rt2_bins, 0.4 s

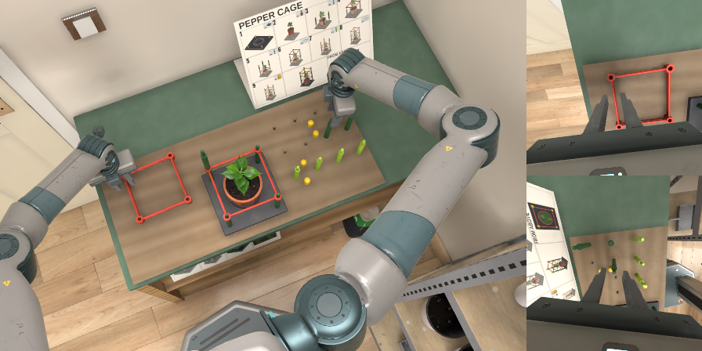R 499 -620 163, 0 1 -100, -91 42 1, 38. L 675 -23 71, 0 0 -100, -16 -99 0, 30. Base. Camera 114 -140 1428, 26 -16 -95, -54 -84 0

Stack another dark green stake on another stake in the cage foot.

0 128 128 127 128 128 128 178 128 128 128 128 128 128 196 128 128 128
